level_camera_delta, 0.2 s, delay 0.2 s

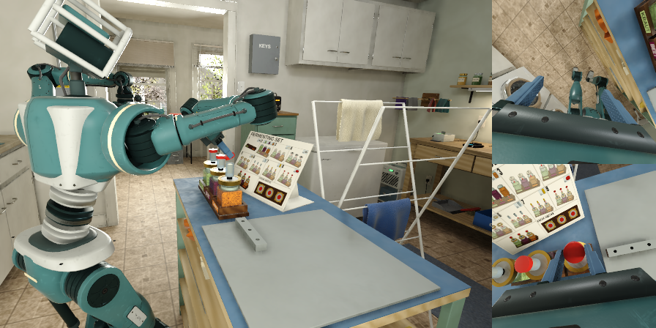R -60 229 1022, 60 77 22, 35 0 -94, 39. L -493 182 1179, 0 100 0, 87 0 -49, 110. Base. Camera 469, 1 25 97, 100 -3 0

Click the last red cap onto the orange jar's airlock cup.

R498504501500499500490 L500500500 B500500500
